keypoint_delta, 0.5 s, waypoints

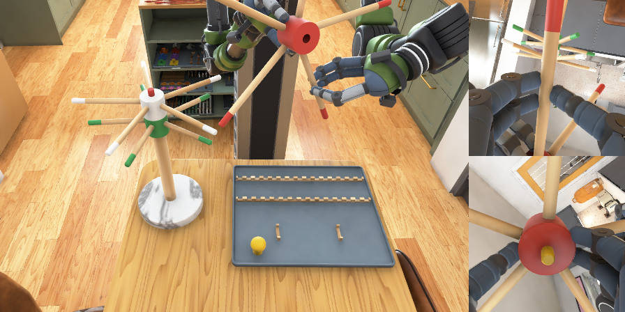R 96 274 596, 38 -7 -92, 50 85 15, 42, tips 0 -31 144, 12 28 146, -12 29 146. L 158 377 581, -88 41 25, -21 14 -97, 5, tips 0 10 143, 12 -12 146, -12 -12 146. Base. Camera 1762, 0 69 72, 100 0 0

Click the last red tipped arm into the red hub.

R503508499509512503495487500t500534487i500477494m500476492 L496492500500498504498499495t500476486i500524488m500523489 B500500500
